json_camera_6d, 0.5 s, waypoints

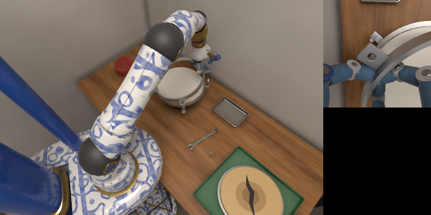R 189 -179 934, 24 55 80, -94 34 5, 1, tips 0 -12 132, 5 6 132, -5 5 132. Base. Camera 1642, -7 -55 -83
{"arm": {"position": [0.189, -0.179, 0.934], "rotation": [0.247, 0.763, -0.597, -0.939, 0.340, 0.047], "gripper": 0.001, "thumb": [0.000, -0.012, 0.132], "index": [0.005, 0.006, 0.132], "middle": [-0.005, 0.005, 0.132]}, "base": [0.000, 0.000, 0.000]}

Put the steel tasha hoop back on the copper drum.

{"arm": {"position": [0.191, -0.176, 0.938], "rotation": [0.239, 0.752, -0.615, -0.947, 0.321, 0.025], "gripper": 0.007, "thumb": [0.000, 0.003, 0.121], "index": [-0.013, -0.008, 0.112], "middle": [0.014, -0.008, 0.112]}, "base": [0.000, 0.000, 0.000]}
